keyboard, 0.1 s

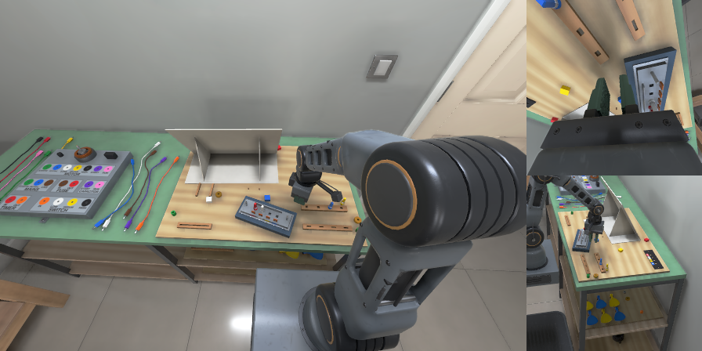R 129 557 368, -1 100 0, -44 -1 -90, 19. Base. Head 2 50. Camera 661, 0 77 64, 100 0 0

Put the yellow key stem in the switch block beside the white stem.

> d26 f3 w4 e1
